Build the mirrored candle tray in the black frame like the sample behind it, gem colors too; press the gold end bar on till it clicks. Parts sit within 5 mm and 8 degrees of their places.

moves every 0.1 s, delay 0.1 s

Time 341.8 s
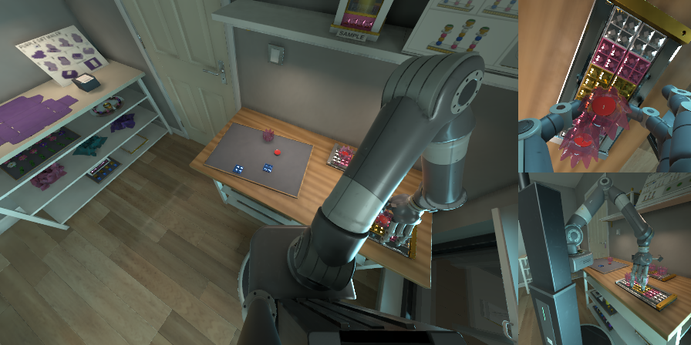C558 R639688308500600500491500400058t500458669i530594676m500539669r470594676e575544320

hold
hold
R499503501500501499500
R498507501
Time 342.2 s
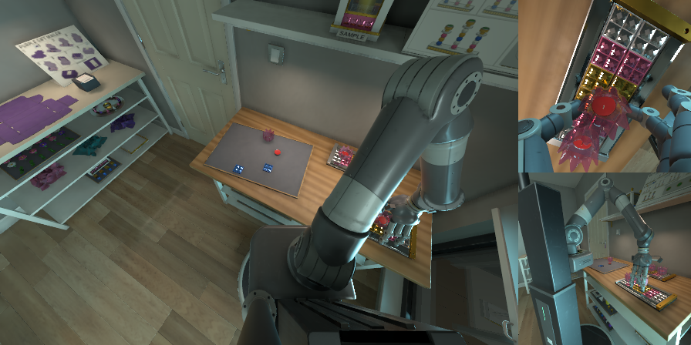C558 R639688308500600500490500400058t500458669i530595676m500539669r470594676e575545320

R498507501500501500500
R499505500
hold
hold
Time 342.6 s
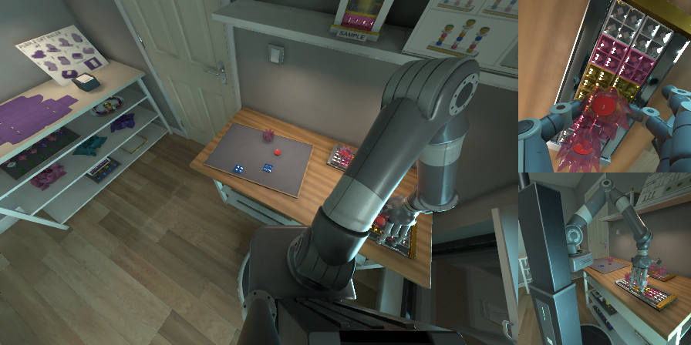C558 R638691308501600500489500401058t500457669i530594676m500539669r470594676e576546321

hold
Rt500504499m500494498
Rt500500501m500499500
R500499500t500499503m500501503
Rt500499504m500502505
R500497500t500498506m500503507
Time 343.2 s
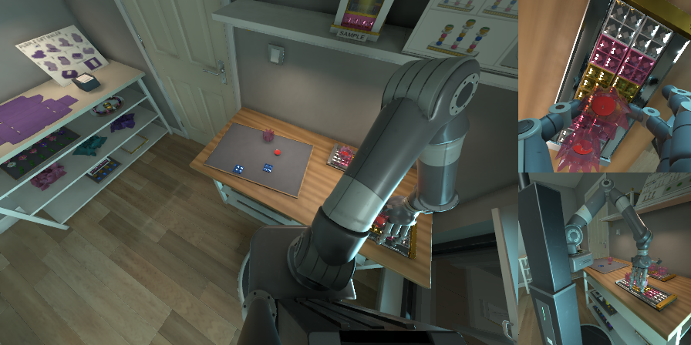C558 R638690308501600500489500401063t500455672i530595676m500541672r470594676e576546321

R500494500t500493505i500509496m500508507r500509496
R500489500t500493503i500516492m500507504r500517491
R500484500i500521488m500505502r500517490
R500479500i500518488r500516489
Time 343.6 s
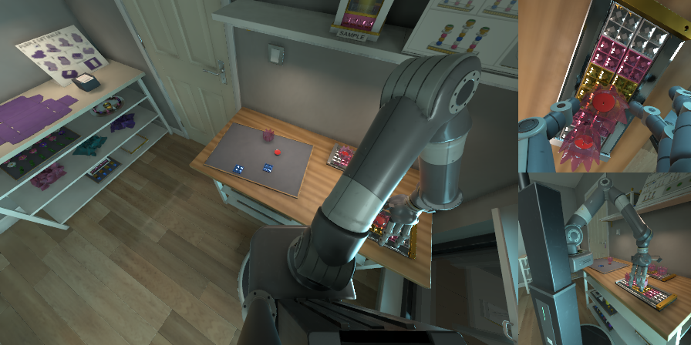C558 R638686308501600500489500401077t500448677i530610668m500549678r470609669e573543319

R498476502500499501500i500513490r500514490e486487489
R491478508499496501500t500499499i500508493m500501500r500510492e482486490
R484482516499494500500i500505496r500506495e476488493
R474487526500493500500r500503497
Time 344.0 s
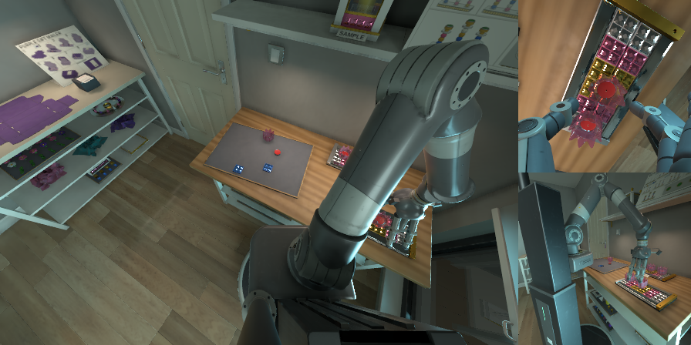C558 R634676312500600500494500400079t500447676i530623658m500550678r470622659e564537315

R467490531500492500500i500501499
R464494534499491500500
R463496536499490500500
R462498536499490501500i500501499
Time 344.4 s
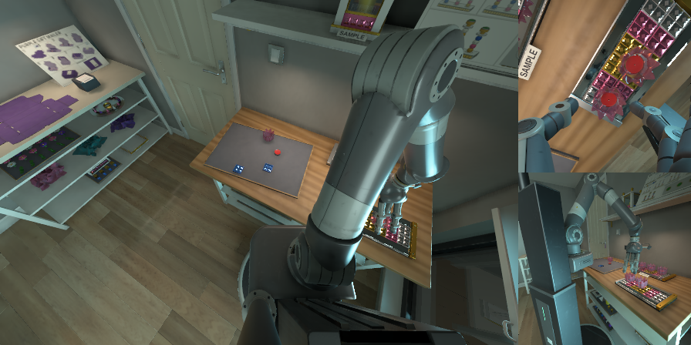C558 R619673326501600499508499400080t500447676i530624657m500550678r470624657e550533313

R462499536500490501500
R463499536500490500500
R463499536500490500500
R463500536500490501500
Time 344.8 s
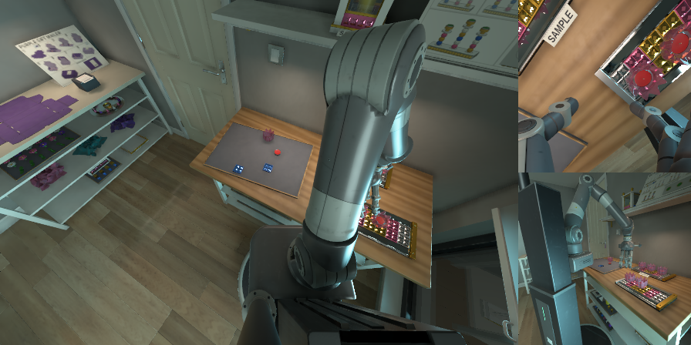C558 R602672342502600498524498403080t500447676i530624657m500550678r470624657e539533313

R463500536500490501500
R462500536500490500500
R462500536500491500500
R462500535500491500500
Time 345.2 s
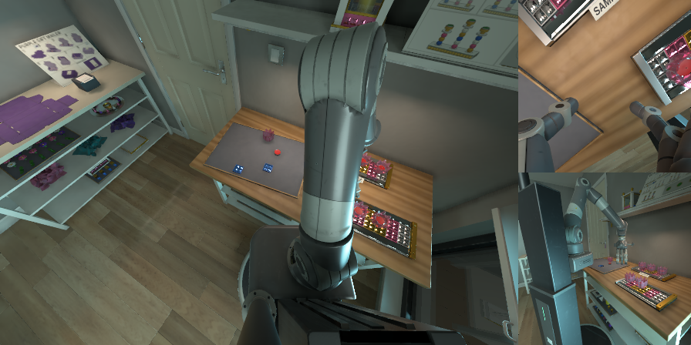C558 R585672358502600498538497407080t500447676i530624657m500550678r470624657e529534314

R463500535500490500500
R463500536500490500500
R462500536500490501500
R463500536500490501500
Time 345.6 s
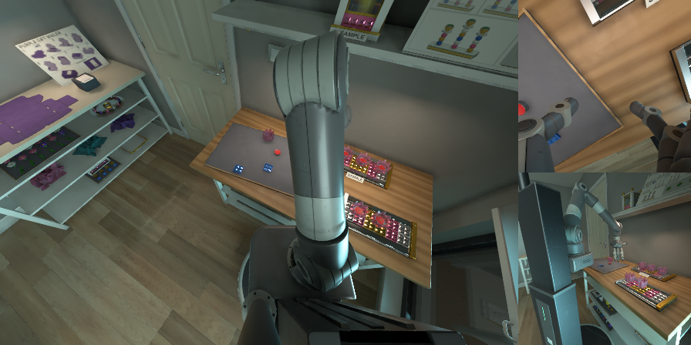C558 R568672374502600497552496414080t500447676i530624657m500550678r470624657e521538317

R463500535500490500500
R462502535500490500500
R462503536500491500500
R463506536500491500500
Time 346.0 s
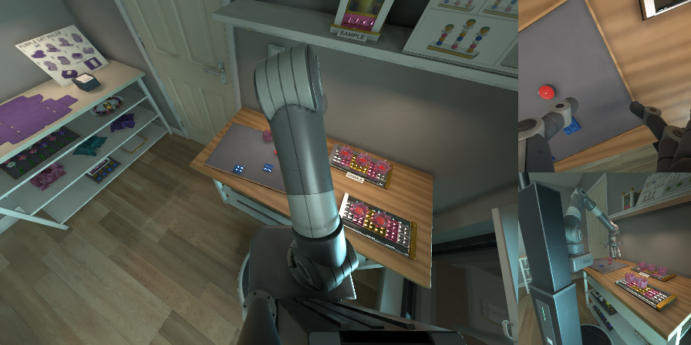C558 R551673390503600496564495423080t500447676i530624657m500550678r470624657e513544322

R464509535501490500500
R465513534501490500500
R467518532500491500500
R474525525500491500500
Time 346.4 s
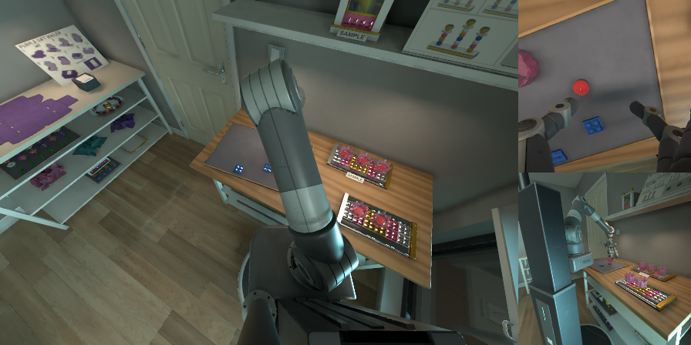C558 R535679405505600496575494434080t500447676i530624657m500550678r470624657e507555330

R482528517501492501500
R491524509501495501500
R497517504501497500500
R500509501501498500500
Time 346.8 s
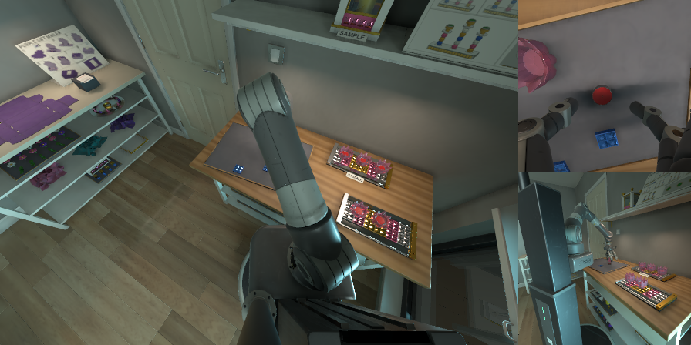C558 R529689410505600497580494441080t500447676i530624657m500550678r470624657e505562335

hold
hold
hold
R500501500t500504500m500496499
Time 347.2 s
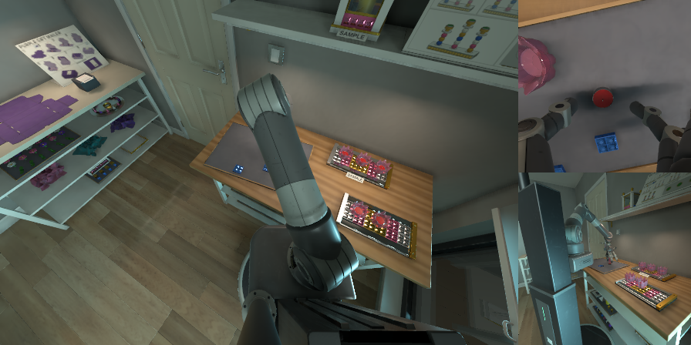C558 R529690410505600497581495441080t500447676i530624657m500550678r470624657e505562335

R500502500t500511491m500488487
Rt500512488m500488487
R500501500t500512484m500488485
R500501499t500510491m500500501
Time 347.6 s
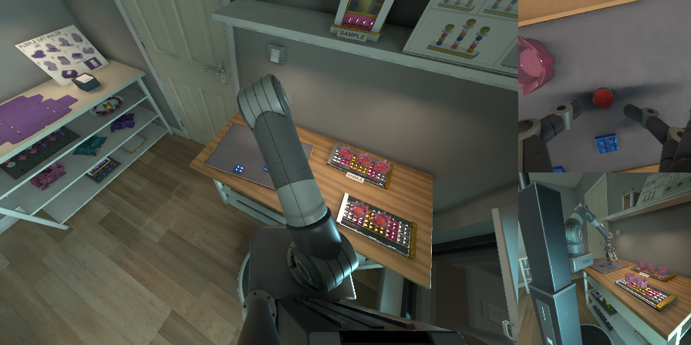C558 R529691410505600497581495441053t500460665i530624657m500536664r470624657e505563336

R501502499t500503501i500498502m500498501r500498502
Rt500497502i500501500m500497496r500501500
R500503500t500497499m500497494
R500510500t500500495m500498495
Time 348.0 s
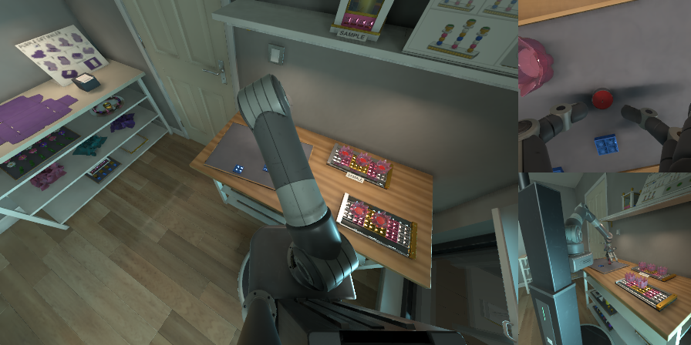C558 R529692410505600497581495441047t500463662i530625657m500533661r470625657e505563336

R500517500t500503496m500499499
R500519500t500502499r500501499
R500517500t500501502i500499500m500495499r500500499
R500509500t500501500i500501499m500499500r500502498
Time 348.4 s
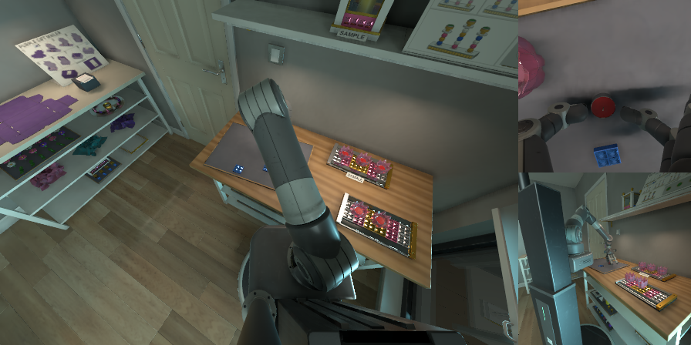C558 R530699410505600497581495441043t500465659i530623659m500531660r470622659e505568339

Rt500500499m500497499r500502498
Rt500503497i500501499m500495498r500500499
Rt500502499i500503497m500501500r500503497
Rt500505500m500497501
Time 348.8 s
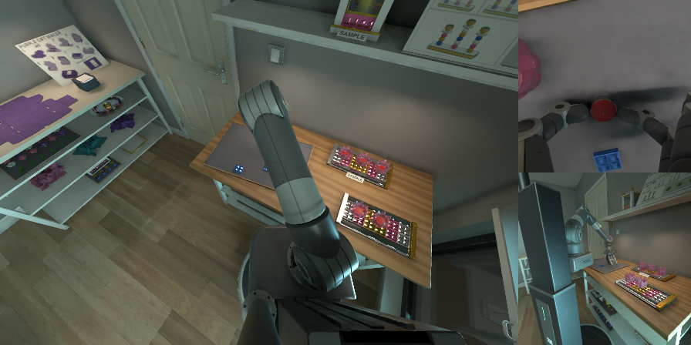C558 R530700410505600497581495441037t500466657i530620661m500527659r470618662e505568339

Rt500505501m500497502r500506494
Rt500505501m500496501
Rt500504500m500495500
Rt500500499m500498499
Rt500501498i500502498m500495497r500503498
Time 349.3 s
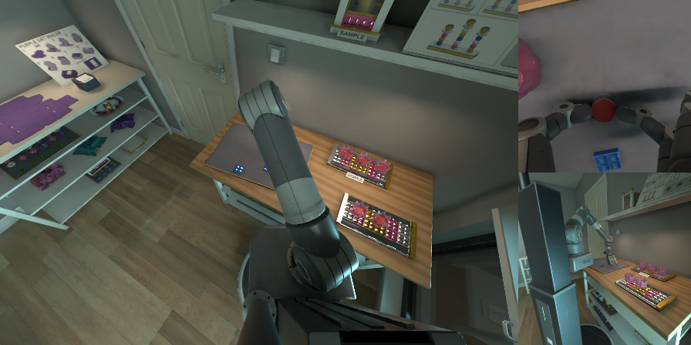C558 R530700410505600497581495441031t500471658i530620661m500525661r470619662e505568339

Ri500498501r500499501
R500499500t500503499i500496503m500495498r500497503
R500498500i500497502m500496499r500494504
R500496500i500499501m500495499r500495504
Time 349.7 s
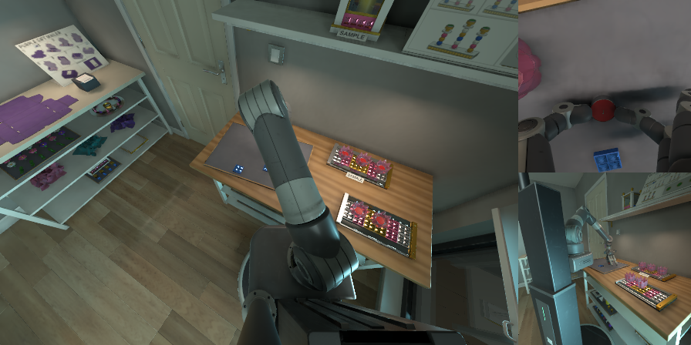C558 R529699410505600497581495441030t500471657i530613666m500523659r470617663e505568339

R500493500t500504499i500499500r500496503
R500487500500501501500i500499501m500494498r500498501
R499480502t500505499i500498501r500497502
R497472508500502501500i500494504r500497502
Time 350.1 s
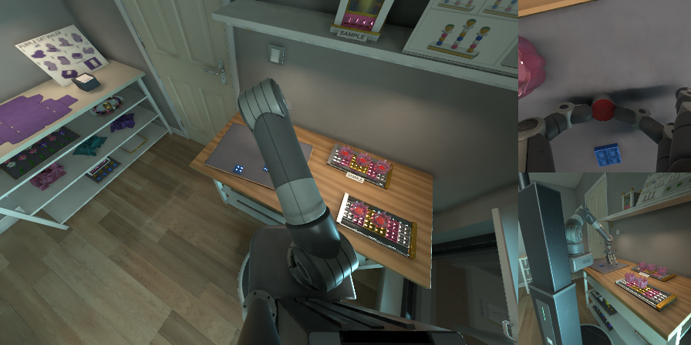C558 R529695410504600497580495440029t500471658i530611668m500523660r470610669e506564337

R493469515501504501500i500495503r500495503
R488472526501505501500i500495503
R485478534501505501500
R484486539501504501500i500497502r500496502
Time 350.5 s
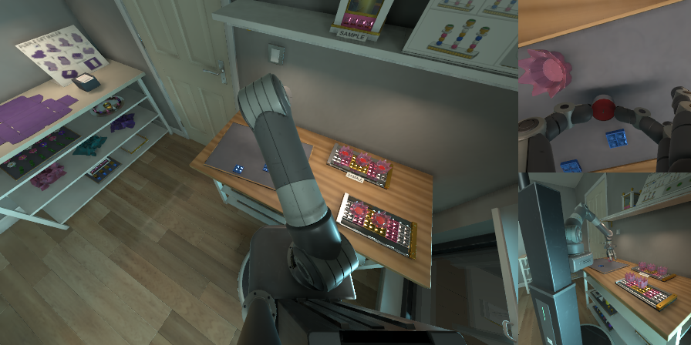C558 R525682419502600499576497436029t500471658i530605672m500524660r470605672e505565337

R483493539501504502500
R485498533501504502500i500498501r500496502
R488502526501503501500i500499500r500496502
R493507516
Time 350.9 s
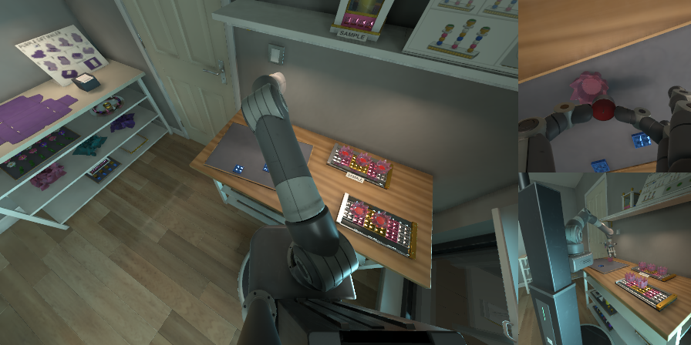C558 R518680435501600499572499431029t500471658i530602674m500524660r470601674e507576344

R497510507501501501500i500499500r500497501
R499506502i500497501r500497501
Ri500496502r500497501
R500500500i500496502r500497501
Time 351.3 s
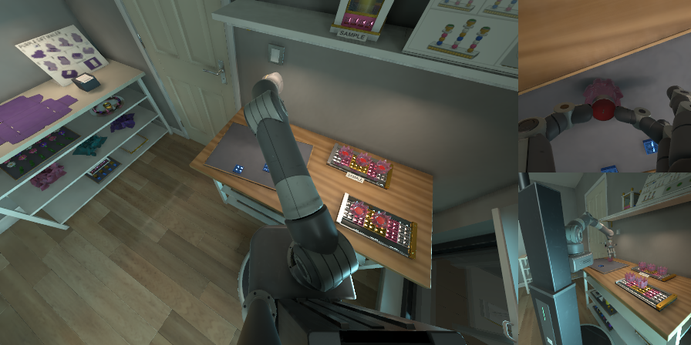C558 R517682438500600500571500430029t500471658i530599674m500524660r470597675e507579346

hold
hold
Rt500504498i500498501
R500503500
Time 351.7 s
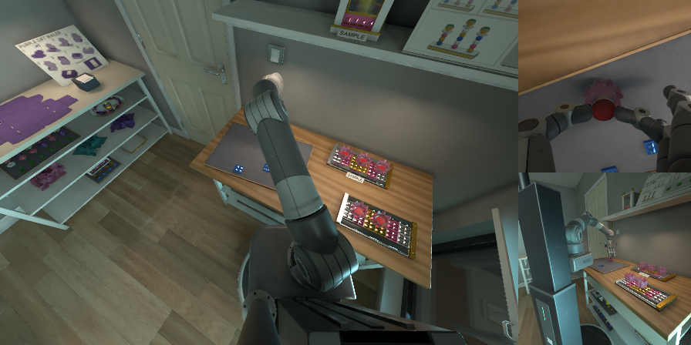C558 R517683438500600500571500430029t500471658i530596676m500524660r470594676e507579346

R500510500
R500515500
R501514500
R501509500
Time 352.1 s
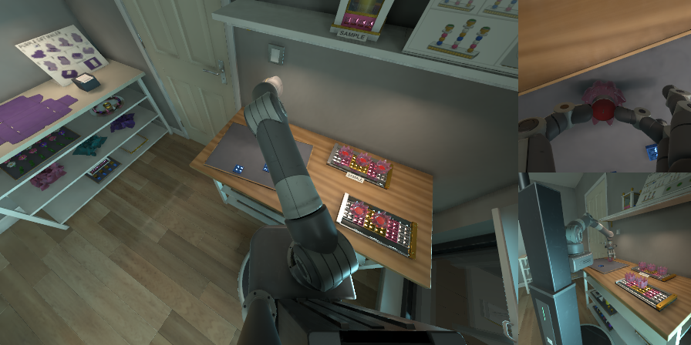C558 R517688438500600500572500430029t500471658i530595676m500524660r470594676e507582347

hold
hold
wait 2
Rt500503498m500495498
R500499500t500501500m500498500
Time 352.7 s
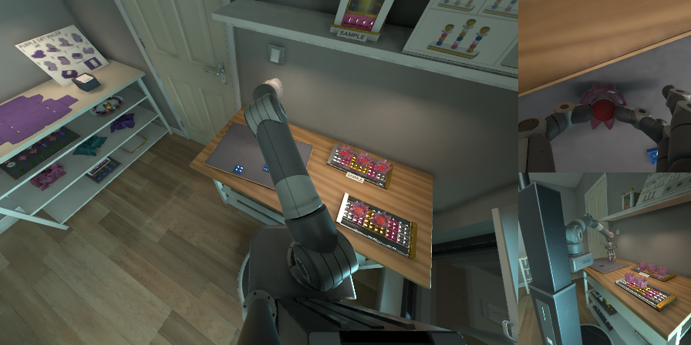C558 R517689438500600500571500430029t500471658i530595676m500524660r470594676e507582347

R500498500t500499500m500501500
R500498500t500498500m500502500
R500496500t500496500m500504500
R500494500t500491501i500512493m500511500r500513494
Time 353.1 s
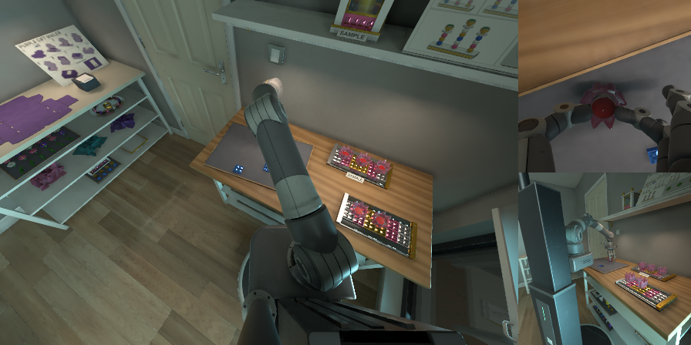C558 R517688438500600500571500430031t500470658i530595676m500525660r470594676e507581347

R500494500t500489508i500517490m500518513r500520489
R500494500500500499500t500478517i500517490m500522517r500522486
R500495500t500483516i500516489m500516514r500514490
R499496500i500513490r500511491
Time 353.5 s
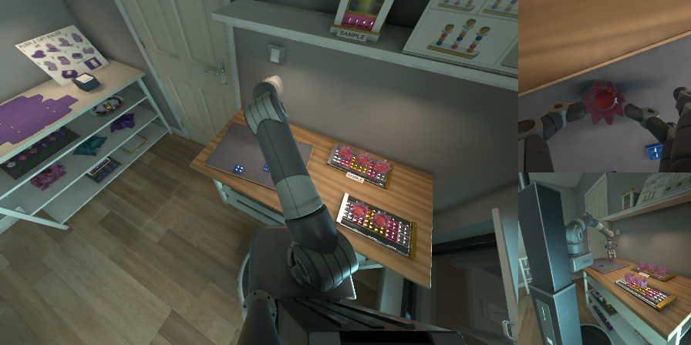C558 R517685438500600500571500430070t500454670i530613667m500547675r470615665e507580346

Rr500507494
R500498500i500505495r500505496
R499500501i500503498
R499502501t500501499
